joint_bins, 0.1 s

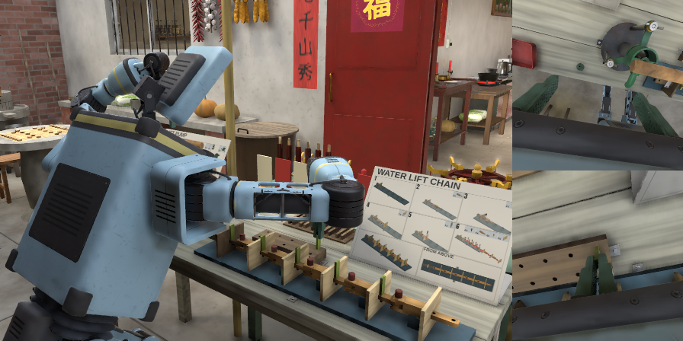R joints 121 62 -90 109 89 -88 47, 491 -328 67, 0 0 -100, -1 -100 0, 5. L joints 160 54 -83 109 -55 115 -115, 389 270 368, 0 0 -100, 0 -100 0, 110. Torso joints 324. Base. Camera -585 -997 648, 73 62 -29, 64 -76 -2

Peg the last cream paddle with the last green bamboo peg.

132 128 132 128 133 121 128 0 128 128 128 128 128 128 128 255 128 128 128 128
